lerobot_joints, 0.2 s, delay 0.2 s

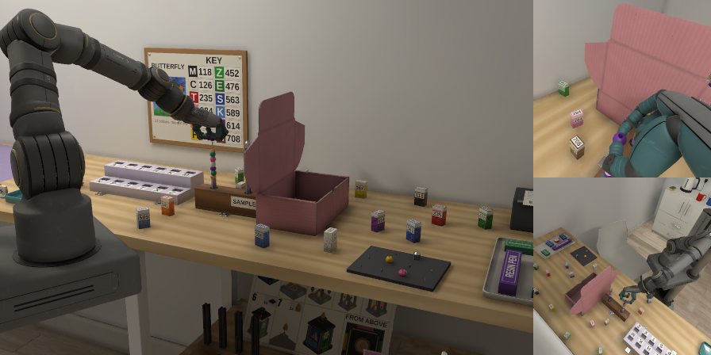R joints -90 36 -64 104 -8 26 105, 520 253 179, 38 37 -85, 69 -73 -1, 3, tips 15 27 90, 15 48 92, 6 37 53. Torso joints 503. Base. Camera -170 -1005 498, 54 80 -28, 83 -56 -1
{"j1.pos": -90.0, "j2.pos": 36.1, "j3.pos": -63.7, "j4.pos": 103.8, "j5.pos": -7.8, "j6.pos": 26.0, "j7.pos": 104.8, "grip.pos": 4, "thumb_x.pos": 14.6, "thumb_y.pos": 26.7, "thumb_z.pos": 90.2, "index_x.pos": 15.3, "index_y.pos": 48.1, "index_z.pos": 91.6, "middle_x.pos": 5.6, "middle_y.pos": 37.4, "middle_z.pos": 52.9, "t1.pos": 502.8, "forward.pos": 0.0, "left.pos": 0.0, "turn_left.pos": 0.0}

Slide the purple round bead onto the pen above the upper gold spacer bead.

{"j1.pos": -89.6, "j2.pos": 37.2, "j3.pos": -63.1, "j4.pos": 104.4, "j5.pos": -7.4, "j6.pos": 24.7, "j7.pos": 105.4, "grip.pos": 0, "thumb_x.pos": 15.4, "thumb_y.pos": 30.8, "thumb_z.pos": 88.9, "index_x.pos": 15.7, "index_y.pos": 43.4, "index_z.pos": 89.8, "middle_x.pos": 5.6, "middle_y.pos": 36.9, "middle_z.pos": 53.2, "t1.pos": 502.8, "forward.pos": -0.1, "left.pos": 0.0, "turn_left.pos": 0.0}
